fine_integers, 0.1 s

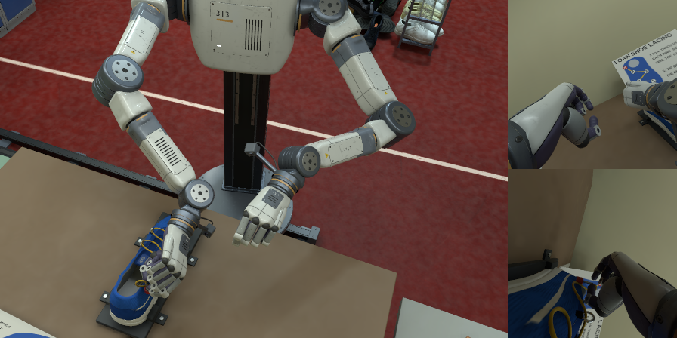R 795 -111 993, 57 -73 -38, 82 56 15, 2, tips 17 34 106, 18 59 107, 6 43 73, -10 39 64, -21 39 57. L 715 78 1073, 52 -38 -76, -77 18 -62, 5, tips 17 -33 106, 18 -61 108, 7 -43 74, -10 -41 67, -21 -39 60. Base. Camera 1253 139 1945, -65 -5 -76, -12 99 4
79534,-11134,99254,10148,17137,-4867,237,1721,3401,10632,1823,5946,10747,615,4332,7303,-981,3947,6368,-2111,3899,5741,71497,7763,107330,-16138,22443,-9656,465,1750,-3265,10643,1833,-6119,10815,655,-4340,7421,-1000,-4058,6653,-2115,-3946,5976,0,0,0

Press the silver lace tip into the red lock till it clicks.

79531,-11146,99252,10150,17136,-4864,497,1725,3230,10645,1804,6057,10749,608,4311,7403,-981,3947,6568,-2111,3899,5941,71497,7755,107330,-16139,22443,-9656,492,1743,-3236,10632,1830,-6115,10807,655,-4345,7437,-1003,-4062,6645,-2091,-3947,5993,1,5,1
